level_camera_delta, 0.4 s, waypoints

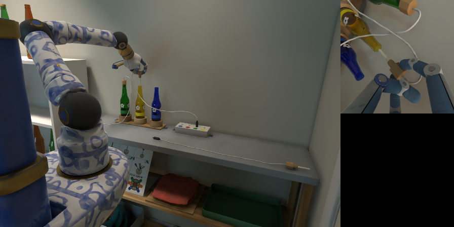R -159 134 1203, 25 62 74, 18 -78 60, 26, tips 0 28 102, 17 4 143, -16 3 143. Base. Camera 424, 1 28 96, 100 -2 0

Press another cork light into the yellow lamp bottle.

R500510500500500500485t500500499i470498483m530499483 B500500500
